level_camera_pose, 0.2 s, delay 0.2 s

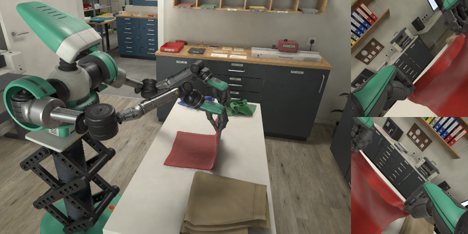R 189 529 918, 26 96 -7, 97 -26 2, 0, tips 14 38 125, 20 51 126, 4 54 126, -13 47 122, -28 49 109. L 245 532 1147, 25 96 -7, -84 25 48, 0, tips 13 -43 124, 21 -45 124, 3 -53 126, -13 -47 122, -28 -49 109. Base. Camera 1520, 1 47 88, 100 -2 0
R547632479526596493597474502000t500500500i500500500m500500500r500500500l500500500 L561633537525596493416525548000t500500500i500500500m500500500r500500500l500500500 B500500500

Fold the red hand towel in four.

R546633480526596493597474502000t505537482i498480492m500489495 L560633537525596493416525548000t507467482i498515492m501512494
